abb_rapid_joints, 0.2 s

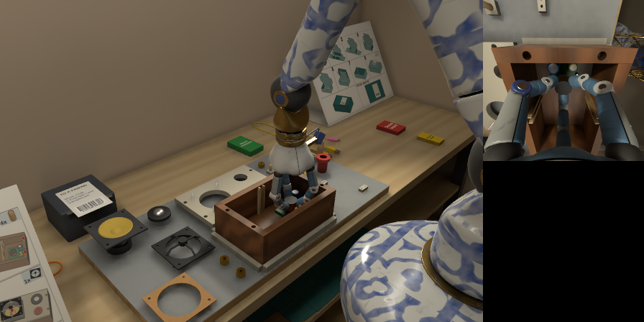R joints 4 32 1 123 -15 25 -140, 442 -45 69, 1 -10 -100, -87 49 -5, 21, tips 0 -17 146, 15 9 146, -17 10 146. Torso joints 593. Base. Camera -30 545 584, 64 -60 -49, -68 -73 0
MoveAbsJ [3.8,32.4,0.9,122.5,-14.6,25.1,-140.3], vmax, fine, tool0;
g_MoveTo 20.6;
Set_thumb [0.0,-17.4,146.0];
Set_index [14.7,9.4,146.0];
Set_middle [-17.5,9.9,145.9];
Set_torso [592.5];
Set_base [0.0,0.0,0.0];

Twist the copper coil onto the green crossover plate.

MoveAbsJ [3.7,32.6,0.8,122.7,-14.7,24.8,-140.1], vmax, fine, tool0;
g_MoveTo 5.5;
Set_thumb [-1.0,-9.2,142.6];
Set_index [0.8,5.3,139.7];
Set_middle [0.4,0.7,136.0];
Set_base [0.0,0.1,0.0];
